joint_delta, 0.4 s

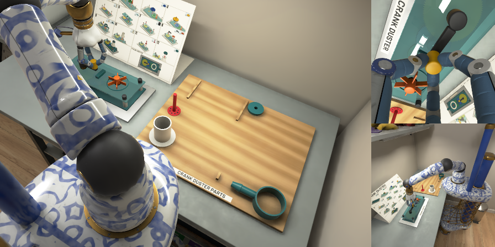R joints -73 62 -46 75 46 62 20, 442 418 110, 0 -1 -100, 100 3 0, 14, tips 0 -15 145, 13 7 145, -13 8 145. Torso joints 594. Base. Camera -104 -200 785, 56 24 -79, 48 -87 7

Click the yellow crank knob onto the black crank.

R501523498493518493495523t500534475i460476458m539477459 B500500500
